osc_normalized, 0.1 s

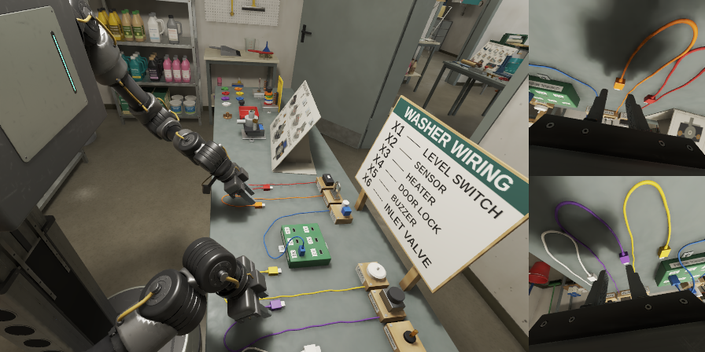R 489 -179 68, 53 0 -85, -1 100 0, 32. L 494 183 56, 61 0 -79, 0 100 0, 33. Base. Camera 410 -427 638, 15 77 -62, 99 -13 8

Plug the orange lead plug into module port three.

[0.000, 0.000, 0.000, 0.000, 0.000, 0.000, 0.41, 0.024, 0.005, -0.041, 0.003, -0.064, 0.008, 0.40, 0.000, 0.000, 0.000]
